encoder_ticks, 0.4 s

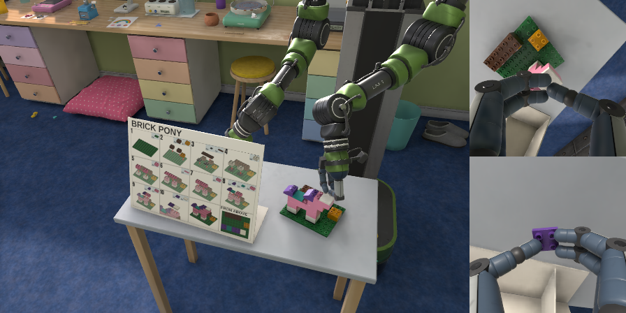R joints 16 -6 82 -40 -58 -107, 414 -383 60, 0 -1 -100, -29 96 -1, 15, tips 0 -16 129, 12 16 131, -12 16 131. L joints -40 23 59 -39 -68 -104, 539 -83 137, 0 0 -100, 91 42 0, 0, tips 0 8 128, 12 -5 130, -12 -6 129. Torso joints 756. Base. Camera 1244 -96 848, -72 -26 -65, -30 95 -5
2234,1983,2982,1596,1385,829,15,0,-16,129,12,16,131,-12,16,131,1590,2307,2722,1604,1278,861,0,0,8,128,12,-5,130,-12,-6,129,756,0,0,2048

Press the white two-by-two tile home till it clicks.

2091,1969,3094,1647,1328,725,0,0,-9,125,12,11,129,-12,11,128,1664,2149,2986,1646,1236,729,43,0,31,130,12,-30,130,-12,-30,130,756,0,0,2048
